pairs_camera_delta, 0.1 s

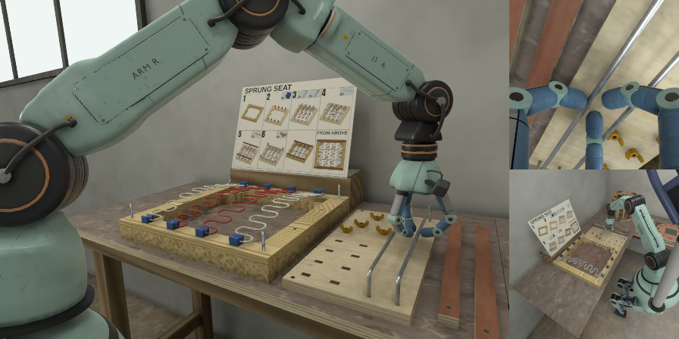R 311 126 615, 5 98 18, -82 -6 57, 18, tips 0 -17 133, 14 9 133, -14 9 133. Base. Camera 283, -4 -98 -18

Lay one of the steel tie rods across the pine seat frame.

position x=+0 y=+0 z=+0 rotation rx=+0.0 ry=+0.0 rz=-0.1 grip=-1 thumb thumb_x=+0 thumb_y=+2 thumb_z=+0 index index_x=-2 index_y=-1 index_z=+0 middle middle_x=+2 middle_y=-1 middle_z=+0 | base forward=+0 left=+0 turn_left=+0.0
